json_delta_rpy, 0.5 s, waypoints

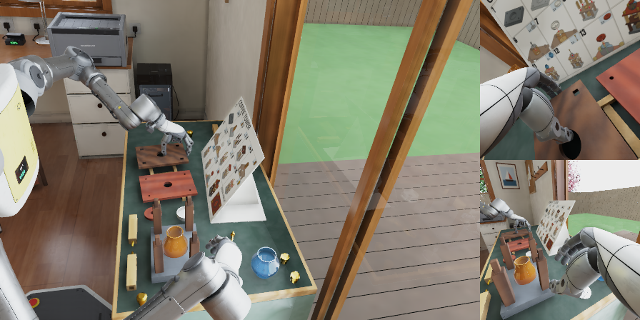R 556 -232 145, -34 59 -74, 66 70 26, 40, tips 14 23 134, 26 79 135, 7 79 135, -11 43 71. L 524 386 45, 1 0 -100, -99 -11 -1, 70, tips 11 -7 134, 26 -93 136, 7 -93 135, -11 -45 63. Base. Camera 452 -827 866, 22 79 -57, 97 -21 9

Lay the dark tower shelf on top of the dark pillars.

{"right": {"position": {"x": 74.4, "y": 15.0, "z": -17.9}, "rotation": {"roll": -29.0, "pitch": -17.3, "yaw": 23.7}, "thumb": {"thumb_x": -0.4, "thumb_y": 0.1, "thumb_z": 0.0}, "index": {"index_x": 0.0, "index_y": -0.3, "index_z": 0.0}, "middle": {"middle_x": 0.0, "middle_y": -0.4, "middle_z": 0.0}, "ring": {"ring_x": 0.0, "ring_y": 0.0, "ring_z": 0.1}}, "left": {"position": {"x": 54.2, "y": -109.9, "z": 66.2}, "rotation": {"roll": 0.0, "pitch": 0.6, "yaw": 0.0}, "grip": 0.53, "thumb": {"thumb_x": 1.0, "thumb_y": -32.1, "thumb_z": -4.2}, "index": {"index_x": -1.2, "index_y": 16.1, "index_z": -1.1}, "middle": {"middle_x": -0.6, "middle_y": 16.2, "middle_z": -2.4}, "ring": {"ring_x": 0.0, "ring_y": -1.3, "ring_z": -3.0}}}
